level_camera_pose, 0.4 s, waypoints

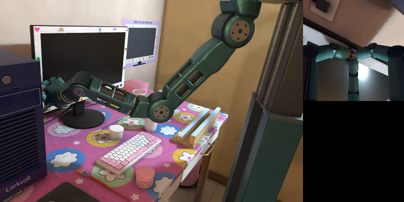R -388 305 825, -84 -2 54, 1 -100 -1, 12, tips 0 -15 137, 12 7 137, -12 7 136. Base. Camera 548, 4 36 93, 99 -11 0
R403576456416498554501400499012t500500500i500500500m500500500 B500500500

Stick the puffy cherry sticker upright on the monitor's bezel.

R403576456416498554501400499008t500501500i499500500m501500500
